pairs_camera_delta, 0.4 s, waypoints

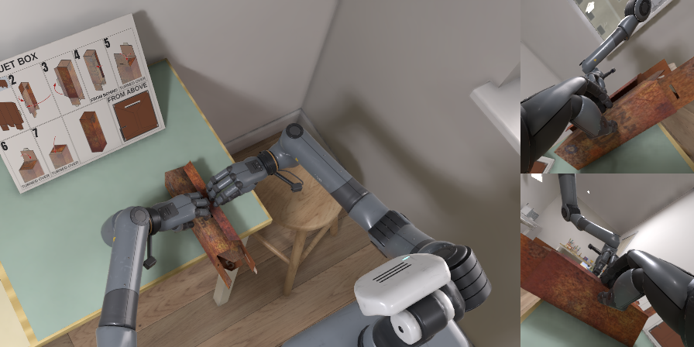R -100 66 1543, -73 61 31, -44 -7 -89, 18, tips 17 29 124, 25 64 125, 6 65 125, -14 65 121. L -155 112 1518, 30 19 94, -80 58 14, 26, tips 17 -26 124, 25 -68 125, 6 -68 124, -14 -68 121. Base. Camera 1482, 13 -45 -88

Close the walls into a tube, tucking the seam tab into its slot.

R: position x=+2 y=-1 z=+2 rotation rx=+0.0 ry=+0.1 rz=+0.0 grip=-1 thumb thumb_x=+0 thumb_y=+0 thumb_z=+0 index index_x=+1 index_y=+0 index_z=+0 middle middle_x=+0 middle_y=-1 middle_z=-1 ring ring_x=+0 ring_y=+0 ring_z=+0 | L: position x=+0 y=+0 z=+0 grip=-1 thumb thumb_x=+0 thumb_y=+0 thumb_z=+0 index index_x=+0 index_y=+1 index_z=+0 middle middle_x=+0 middle_y=+1 middle_z=+0 ring ring_x=+0 ring_y=+0 ring_z=+1 | base forward=+0 left=+0 turn_left=+0.0
